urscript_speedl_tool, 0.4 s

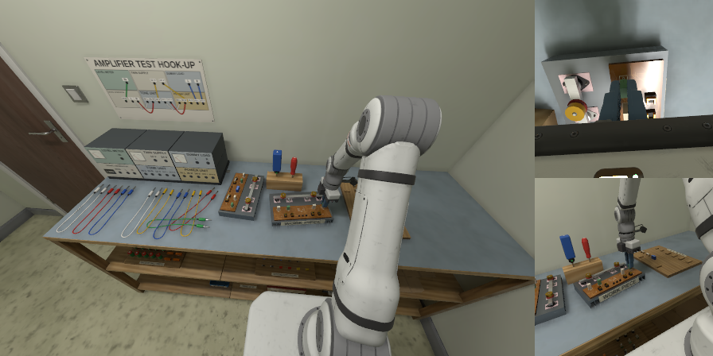R 262 646 517, 0 100 0, 6 0 -100, 8. Base. Camera 717, 0 68 73, 100 0 0

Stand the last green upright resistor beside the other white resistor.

speedl(in_tool([-0.001, -0.001, 0.016, 0.00, 0.00, 0.00]), a=5)
rq_move(255)
set_base([0.000, 0.000, 0.000])
